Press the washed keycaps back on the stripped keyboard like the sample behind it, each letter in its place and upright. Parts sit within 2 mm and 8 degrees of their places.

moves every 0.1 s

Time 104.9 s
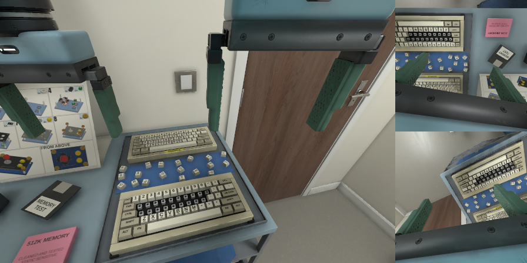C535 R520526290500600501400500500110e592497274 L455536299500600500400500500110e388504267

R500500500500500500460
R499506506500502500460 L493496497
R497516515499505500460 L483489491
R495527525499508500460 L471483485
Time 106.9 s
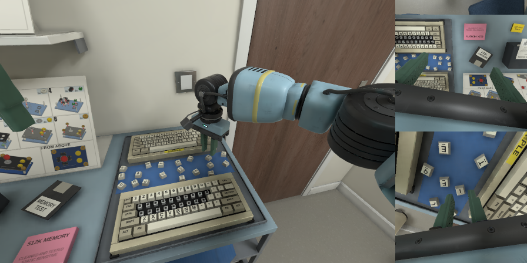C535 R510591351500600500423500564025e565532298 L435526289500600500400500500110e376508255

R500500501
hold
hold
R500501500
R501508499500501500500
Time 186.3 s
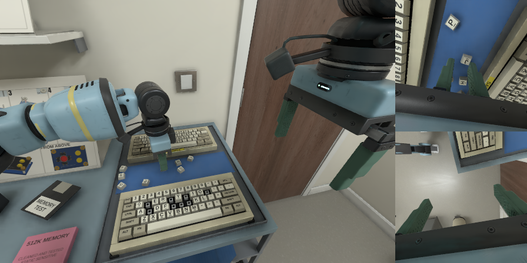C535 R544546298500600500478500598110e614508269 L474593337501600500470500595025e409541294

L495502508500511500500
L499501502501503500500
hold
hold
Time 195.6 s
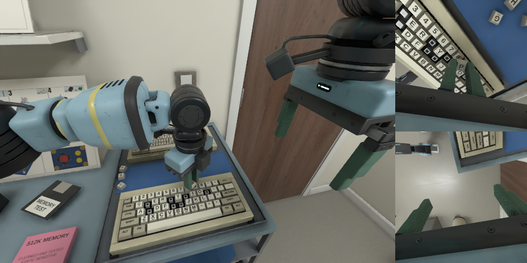C535 R544546298500600500478500598110e613508269 L499588315501600500570500571017e421537297

L528500493501551500500e524502504
L522503495501540500500e521502503
L515505496500527500500e514503502
L507505498500515500500
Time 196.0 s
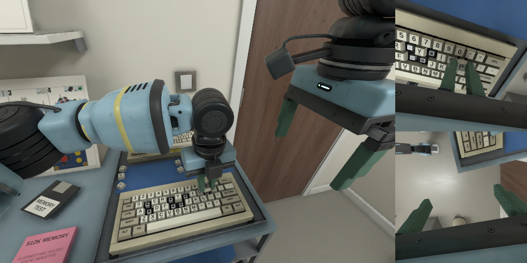C535 R544545298500600500478500598110e613508269 L507589313500600500597500526017e430538299

L502502499500506500500
hold
L500500500
L500501500500500500500
hold
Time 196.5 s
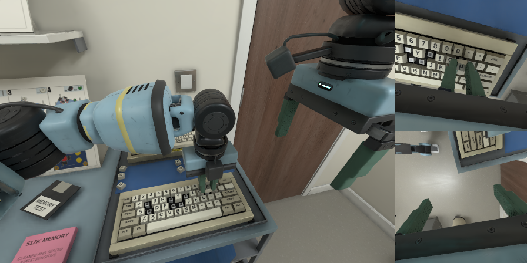C535 R544545298500600500478500598110e613508269 L507589312500600500597500523017e431539299

hold
L500503500
L500506500500501500500
L499506500
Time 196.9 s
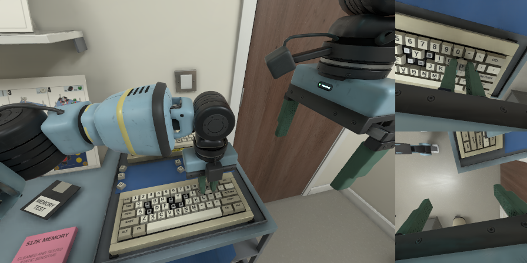C535 R544545298500600500478500598110e613508269 L508590312500600500597500523017e431540299

L499503500500500500510
L500501500500500500504
hold
hold
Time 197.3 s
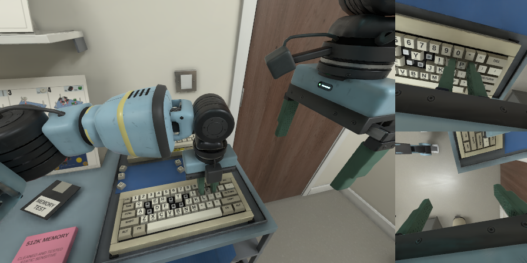C535 R544545298500600500478500598110e613508269 L507591312500600500597500522021e431540299

hold
L500498500
L500497500500500500479
L500497500
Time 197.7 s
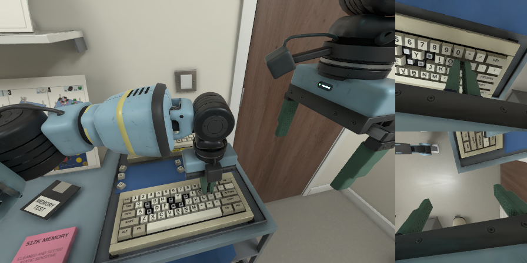C535 R544545298500600500478500598110e613508269 L507590312500600500597500522000e431540299

hold
hold
L500501500
L500504500
L500508500
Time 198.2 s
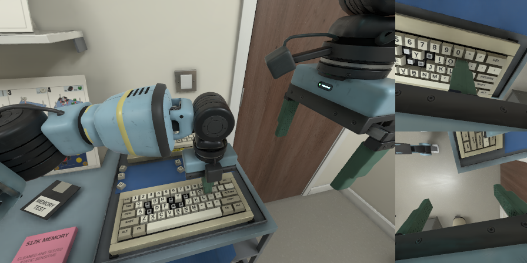C535 R544545298500600500478500598110e613508269 L507591312500600500597500522000e431540299

L500510500
L500514500
L500515500
hold
hold
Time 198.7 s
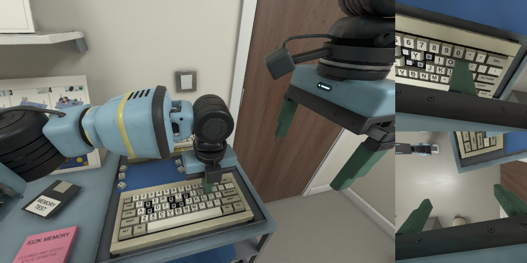C535 R544545298500600500478500598110e614508269 L508591313501600501597499522000e431541300

L500504500
L499495502499499500525
L493491509499494500500
L486491517500489500500e490493498
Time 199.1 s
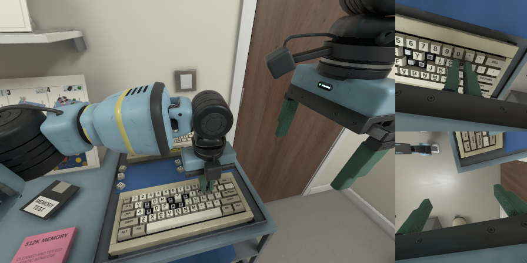C535 R544545298500600500478500598110e613508269 L506589314500600500597500526016e430540299

L478498526500483500500e487495498
L473503533500479500500
L470509537500477500500
L470512536500477500500
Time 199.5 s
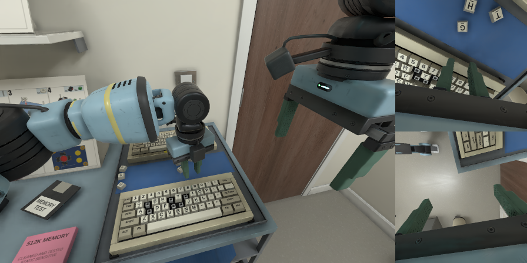C535 R544546298500600500478500598110e613508269 L495590328500600500585500553025e423540298

L477509527500482500500
L485504517501489500500
L493501509501494500500
L497501504
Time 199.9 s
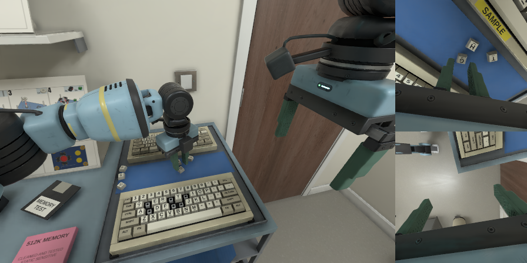C535 R544545298500600500478500598110e614508269 L488593336501600500573499568025e420542298

hold
hold
hold
L500506500
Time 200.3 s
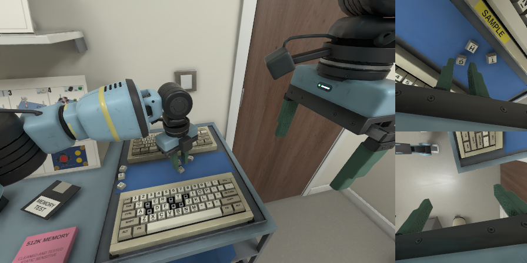C535 R544546298500600500478500598110e614508269 L488593337501600500572499569025e420542298

L500511500
L500512500
L500509500
L500506500
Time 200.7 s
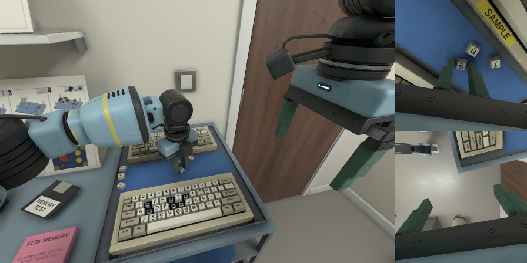C535 R544546298500600500478500598110e613508269 L488598337501600500573499569025e420545298

L500503500500499501485
hold
L500500500500500500500
hold
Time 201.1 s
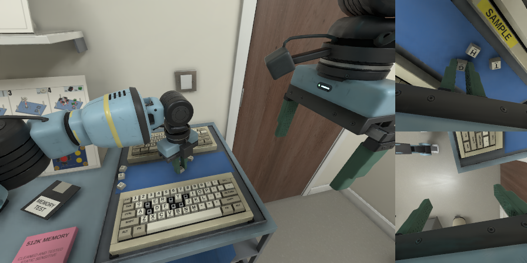C535 R544546298500600500478500598110e613508269 L488598337500600500572500569017e420545298

L500498500
L500489500e501491500
L500480499500498500500e500486499
L500484495500489500500
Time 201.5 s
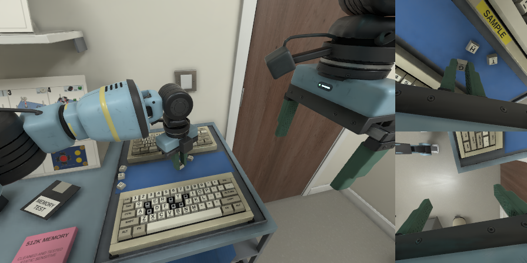C535 R544545298500600500478500598110e613508269 L488593336500600500570500572017e420542298

L500493490500477500500
L499498484500464500500
L499497480500455500500e490495497
L500493478499452500500e492491497
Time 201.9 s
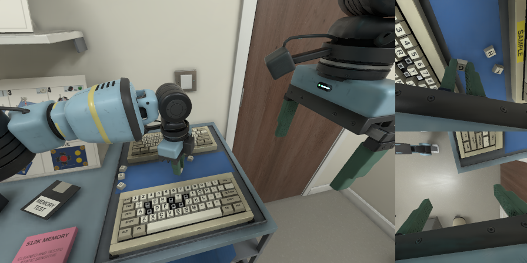C535 R544545298500600500478500598110e614508269 L487591330500600501529499596017e417540297

L500489478499451500500e491489496
L499490478500451500500e491490496
L499494478500451500500e492490496
L499497478500450500500
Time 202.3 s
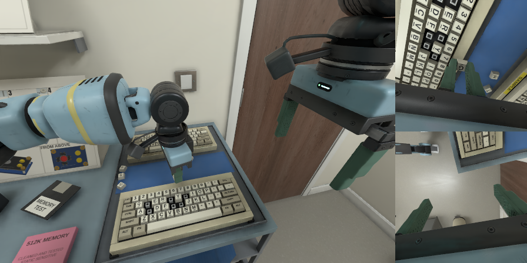C535 R544546298500600500478500598110e614508269 L487588319500600501449500586017e413536295

L499499478500450500500
L499501478500450500500
L499500478500450499500e493491496
L500500479500451499500e495489496
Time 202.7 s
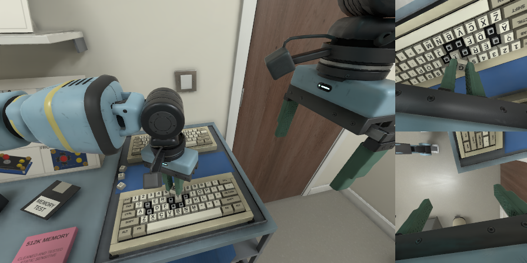C535 R544546298500600500478500598110e614508269 L487588311500600501407500537017e411532293

L500500479499453500500e497492498
L499502484499463500500e498496498
L499506489500475500500e498499499
L500504495500486500500e498498499
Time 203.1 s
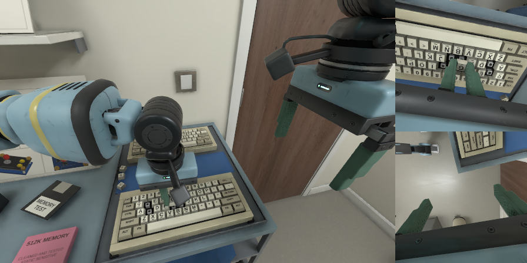C535 R544546298500600500478500598110e614508269 L486589303500600500402500480017e409530293

L500502498500494500500
hold
hold
hold
L500503500
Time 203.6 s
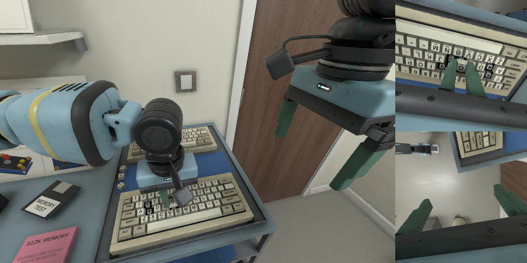C535 R544546298500600500478500598110e614508269 L486589303500600500403500477017e409530293

L500506500
L500506500
L500503500500500500510
L500501500500500500504
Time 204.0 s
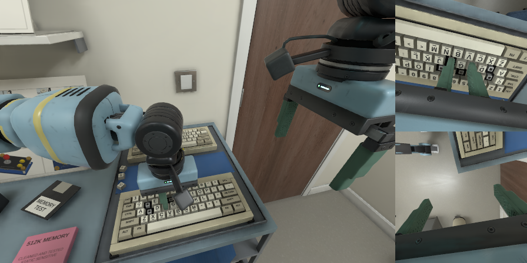C535 R544546298500600500478500598110e614508269 L486591303500600500403500477027e409531293

hold
L500498500
L500496500500500500479
hold
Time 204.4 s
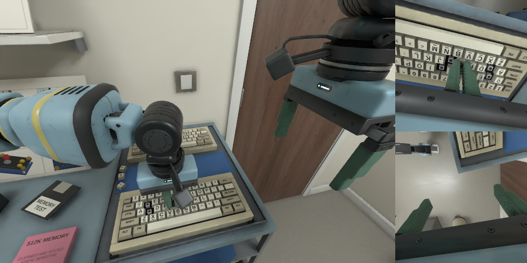C535 R544546298500600500478500598110e613508269 L486591303500600500403500477007e409531293

hold
hold
L500501500
L500504500
L500508500
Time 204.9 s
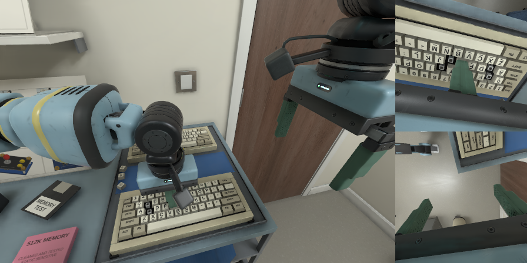C535 R544546298500600500478500598110e613508269 L486591303500600500403500477000e409531293

L500510500
L500514499
L500514499499500500500
hold
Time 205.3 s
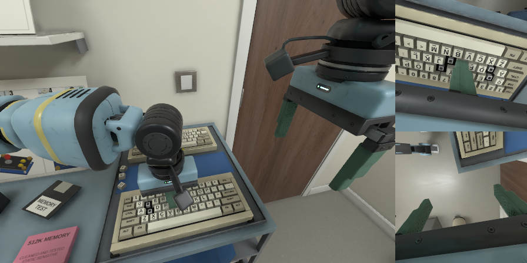C535 R544546298500600500478500598110e614509269 L486592304500600501403501477000e409532293

hold
hold
L500504500
L500495502499500500525
L500491514499497500500
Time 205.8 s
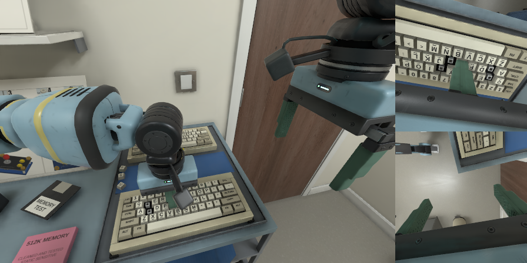C535 R544546298500600500478500598110e613508269 L486591303500600500403500477000e409531293

L499492529500495500500
L498499546500492500500e508501503
L497504558500490500500e513504505
L498508563500489500500e518509507
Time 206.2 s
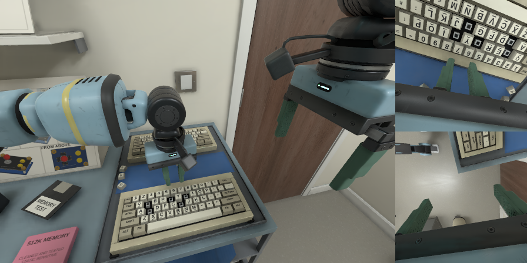C535 R544546298500600500478500598110e614508269 L486590322500600499406500466025e413532294

L498511561501490500500e522512508
L498509547501492500500e521510507
L498504531501494500500e515504504
L499502516
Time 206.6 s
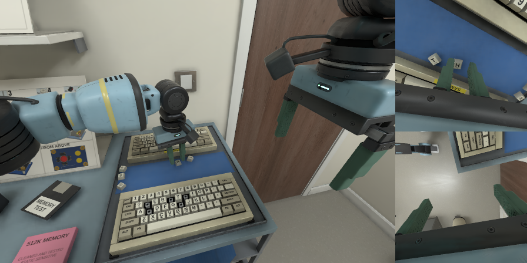C535 R544546298500600500478500598110e613508269 L485593343500600499411500454025e422536297

L500500507
hold
hold
hold
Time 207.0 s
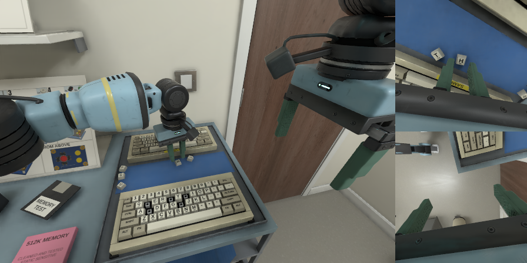C535 R544545298500600500478500598110e613508269 L485593344500600500411500454025e423536297

L500506500
L500511500
L500512500
L500510500500499500500
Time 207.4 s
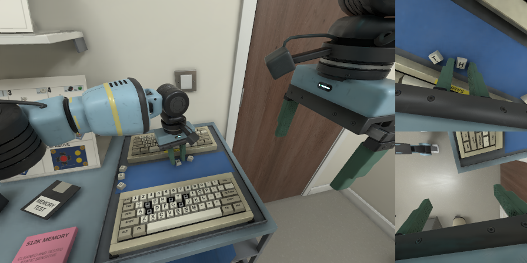C535 R544545298500600500478500598110e613508269 L485596344500600500411500454025e423538298

L500507500
L500503500500500500485
hold
hold
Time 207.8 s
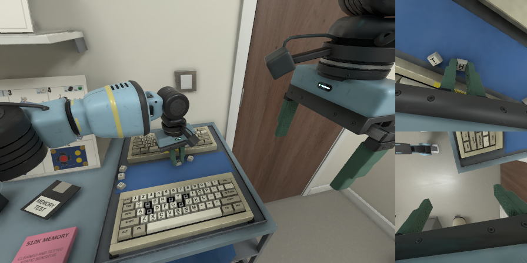C535 R544545298500600500478500598110e613508269 L485598344500600500411500453017e423539298

hold
L500498500
L500488500
L500479499500502500500
L501484495500511500500
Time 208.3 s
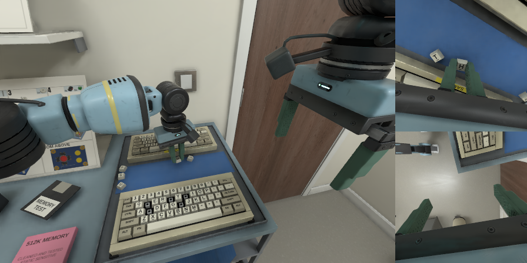C535 R544545298500600500478500598110e613508269 L485593344500600500411500454017e422537297

L502494490500523500500
L502499485500536500500e494498499
L503499482500545500500e492498498
L504498480500549500500e492500498
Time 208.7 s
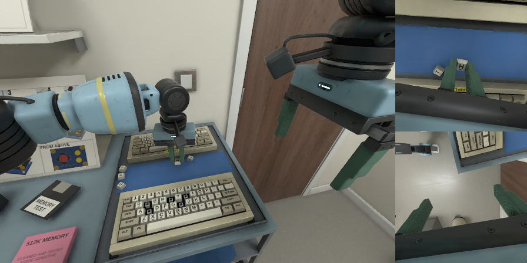C535 R544545298500600500478500598110e614508269 L486591338500600500400500503017e420536297

L503499479499550500500e494501499
L503499480499550500500e494502499
L503499479499550500500e494502499
L503494480500549500500e496499499
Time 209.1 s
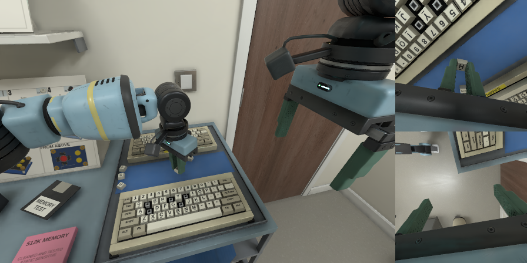C535 R544545298500600500478500598110e613508269 L487591329500600500429500571017e417536296

L504490480500550500500e495497498
L504491479500550500500e497499499
L503494479500550500500e496501499
L503497480500549500500e496501499
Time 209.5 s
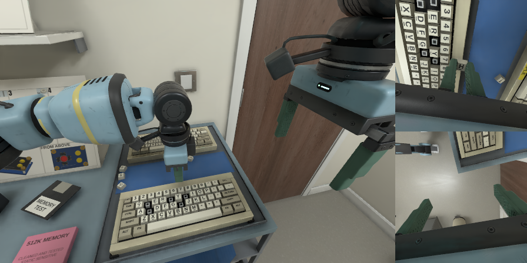C535 R544546298500600500478500598110e613508269 L488588320500600500497500600017e415536296

L503500480499549500500e498503500
L503501480499549500500e498503500
L504500480500550500500
L504500480500550500500
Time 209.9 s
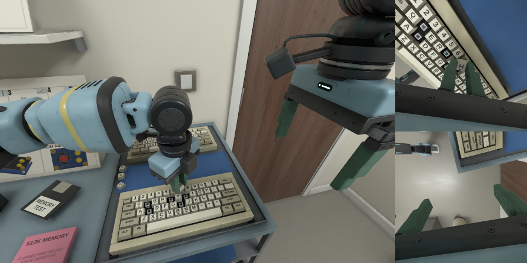C535 R544545298500600500478500598110e613508269 L490587311500600500566500575017e414537295

L503501480500548500500
L502503485500538500500e499502500
L502505490500525500500
L501504495499513500500
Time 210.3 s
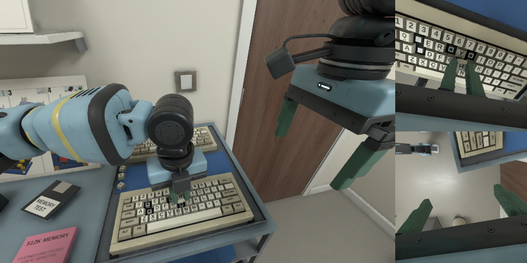C535 R544545298500600500478500598110e613508269 L491588305500600500595500531017e414539296

L500502498499505500500
L500501499500502500500
hold
L500500500
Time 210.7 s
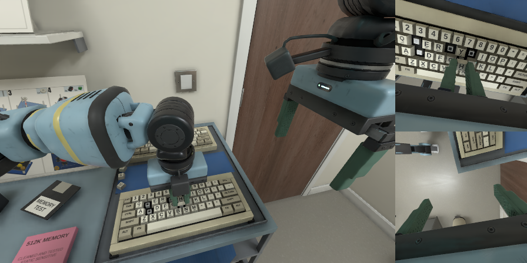C535 R544546298500600500478500598110e613508269 L491589304500600500597500523017e414539296

hold
hold
L500503500
L500506500
L500506500
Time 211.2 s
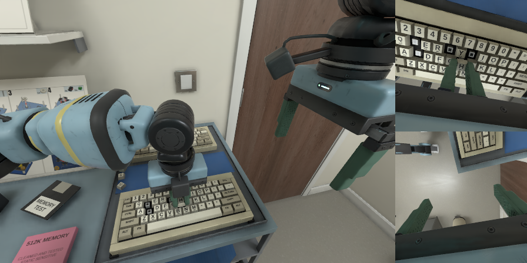C535 R544546298500600500478500598110e613508269 L491591304500600500597500523017e414540296

L500503500500500500510
L500501500500500500504
hold
L500498500
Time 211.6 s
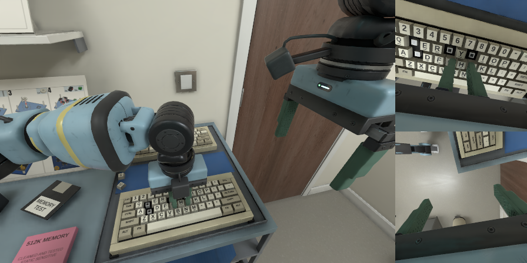C535 R544546298500600500478500598110e613508269 L491591304500600500597500523021e414541296

L500496500500500500479
hold
hold
hold
hold
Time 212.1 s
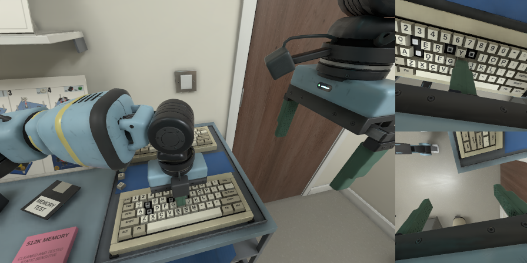C535 R544546298500600500478500598110e613508269 L491590304500600500597500523000e414540296

L500504500
L500508500
L500511500
L500514500
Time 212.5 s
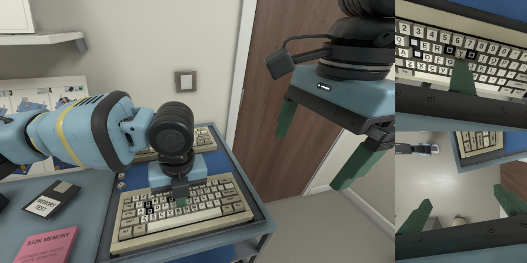C535 R544546298500600501478500598110e614508269 L491591304501600501597499523000e414541296

L500515500
hold
hold
L500504500
L500495502499499500525
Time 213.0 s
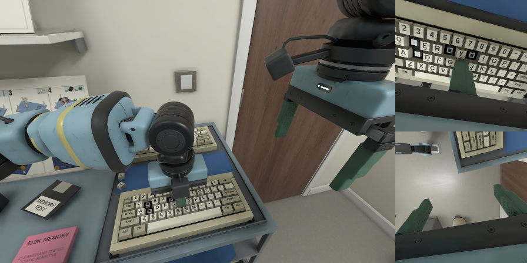C535 R544546298500600500478500598110e613508269 L491591304500600500597500523000e414541296

L501491512500493500500
L502491525500485500500
L503497538500476500500e510495502
L504503547500470500500e514497503
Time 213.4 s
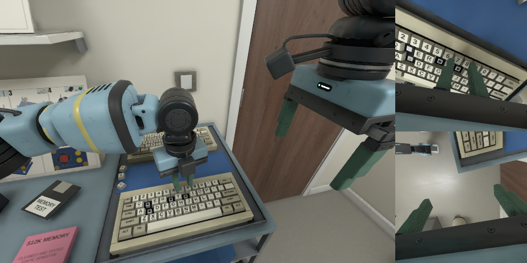C535 R544545298500600500478500598110e613508269 L492589314500600500590500543025e416539297

L505507551500468500500
L504510552500467500500
L504508552501467500500
L504506550501469500500
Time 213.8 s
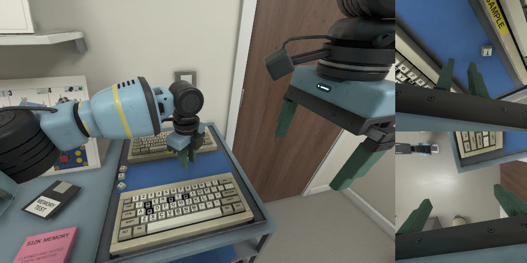C535 R544546298500600500478500598110e614508269 L494592339500600499554500584025e426541299

L503504538501476500500
L502503525501484501500
L501501514501491500500e512496501
L501500506501496500500e503497499
